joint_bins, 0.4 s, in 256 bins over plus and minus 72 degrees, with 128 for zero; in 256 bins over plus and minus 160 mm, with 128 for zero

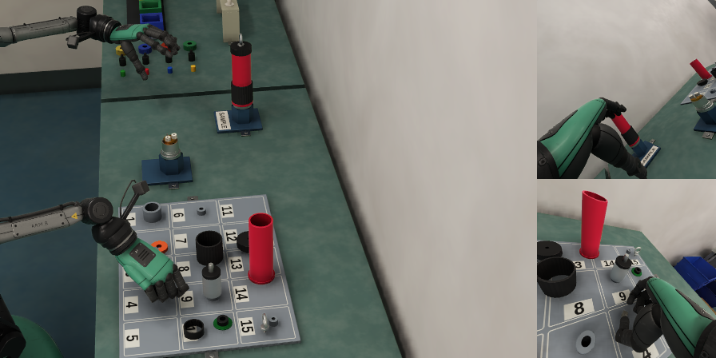R joints -25 29 10 109 -3 -60 82, 352 -448 13, 22 10 -97, 41 -91 0, 12, tips 17 28 106, 17 66 108, 6 43 74, -10 40 66, -22 39 59. L joints 35 18 -7 52 104 -62 -93, 620 165 154, 39 -60 -70, -39 59 -71, 96, tips 15 12 123, 21 -106 124, 4 -106 125, -12 -107 122, -28 -104 102. Torso joints 343. Base. Camera -124 -1665 1184, 41 71 -58, 86 -50 0

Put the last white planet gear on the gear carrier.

129 127 127 124 126 132 128 33 128 128 128 128 128 128 128 128 128 128 128 128 128 128 128 128 128 128 128 128 128 128 255 128 128 128 128 128 128 128 128 128 128 128 128 128 128 128 128 128 128 128
